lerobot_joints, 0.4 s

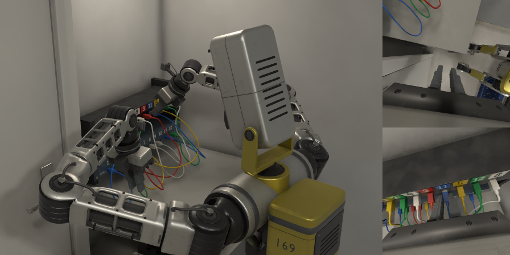R joints 111 47 -97 74 87 -64 22, 647 -297 209, 64 8 -76, 13 -99 0, 13. L joints 105 37 -81 109 109 -89 -8, 386 72 164, 3 -24 -97, -99 -11 0, 18. Torso joints 324. Base. Camera -526 983 832, 58 -73 -37, -78 -63 0
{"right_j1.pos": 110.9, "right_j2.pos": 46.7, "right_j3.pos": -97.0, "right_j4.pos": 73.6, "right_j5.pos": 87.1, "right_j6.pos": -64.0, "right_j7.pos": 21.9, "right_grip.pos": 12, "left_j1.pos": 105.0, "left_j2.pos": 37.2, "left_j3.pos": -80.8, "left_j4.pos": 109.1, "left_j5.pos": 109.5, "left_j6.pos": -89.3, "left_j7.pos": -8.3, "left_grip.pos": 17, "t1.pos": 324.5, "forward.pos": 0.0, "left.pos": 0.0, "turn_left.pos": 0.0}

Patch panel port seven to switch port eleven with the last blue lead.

{"right_j1.pos": 110.2, "right_j2.pos": 45.2, "right_j3.pos": -96.7, "right_j4.pos": 71.2, "right_j5.pos": 87.1, "right_j6.pos": -63.1, "right_j7.pos": 21.0, "right_grip.pos": 0, "left_j1.pos": 104.9, "left_j2.pos": 37.1, "left_j3.pos": -80.9, "left_j4.pos": 108.9, "left_j5.pos": 109.5, "left_j6.pos": -89.3, "left_j7.pos": -8.5, "left_grip.pos": 17, "t1.pos": 324.5, "forward.pos": 0.1, "left.pos": 0.0, "turn_left.pos": 0.0}
